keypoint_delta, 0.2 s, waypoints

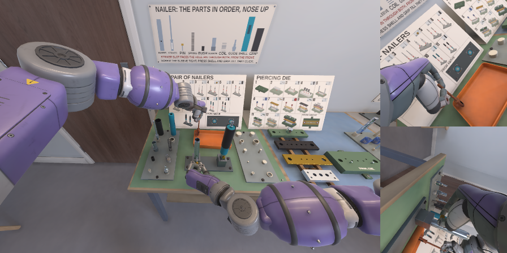R 26 435 264, 3 34 94, -100 0 3, 0, tips 15 36 124, 16 57 125, 7 44 63, -10 42 56. L 45 397 495, 4 100 8, -46 9 -88, 0, tips 17 -37 106, 19 -53 108, 6 -44 66, -10 -42 58. Base. Head 10 42. Camera 1294, 0 67 74, 100 0 0

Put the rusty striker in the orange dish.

R500500500t501513495i502487495m500500500r500500500 L522505495497500489501500497t501497499i500503498m500500500r500500500 B500500500
